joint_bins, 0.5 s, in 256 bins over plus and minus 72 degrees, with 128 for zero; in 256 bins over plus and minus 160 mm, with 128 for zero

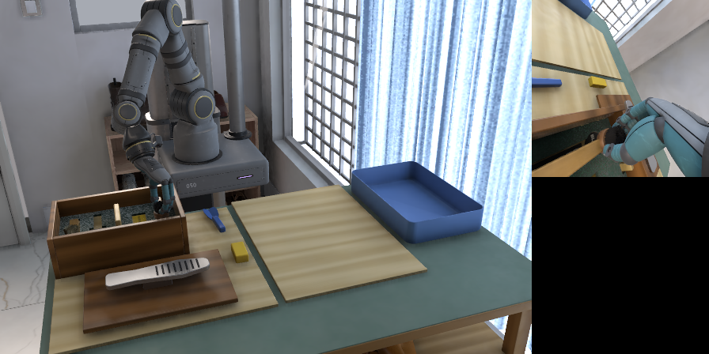R joints 65 12 30 123 53 34 -109, 429 -153 111, 10 -9 -99, 88 47 4, 20, tips 13 21 105, 18 54 106, 3 54 106. Torso joints 510. Base. Camera 1516 -239 659, -87 27 -41, 31 95 -3

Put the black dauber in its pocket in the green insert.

128 133 128 129 130 123 124 16 128 128 128 128 128 128 128 128 128 128 128 128 128
